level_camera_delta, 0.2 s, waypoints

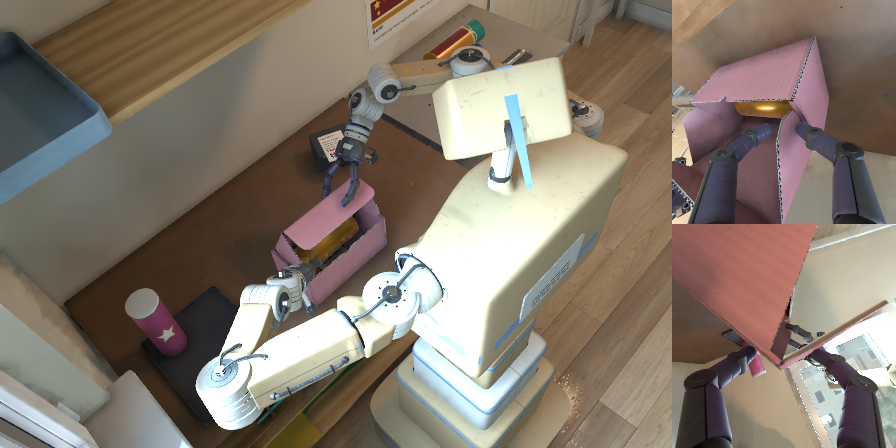R -123 1027 881, -39 56 -73, 62 -43 -66, 65, tips 0 -41 146, 0 41 146. L -208 1110 737, 3 71 71, -90 33 -30, 25, tips 0 22 146, 0 -20 147. Base. Camera 1259, -9 79 61, 99 12 0

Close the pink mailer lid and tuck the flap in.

R502504498504500504495t500505500i500499500 L510482483500517500499t500499500i500500500 B500500500
